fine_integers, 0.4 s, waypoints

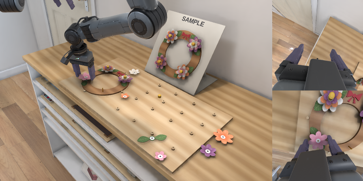R 170 -18 44, 13 2 -99, 14 -99 0, 66. L 508 380 222, 45 0 -89, 0 -100 0, 94. Base. Camera -539 -684 612, 72 40 -57, 49 -87 0
16958,-1818,4412,-31177,-2225,-2113,6618,50760,38017,22206,30554,10,7298,9400,0,0,0

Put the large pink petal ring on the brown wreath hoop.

16967,-1832,3531,-31172,-2228,-2134,8118,50746,38025,22199,30557,11,7301,9400,-6,-3,-1
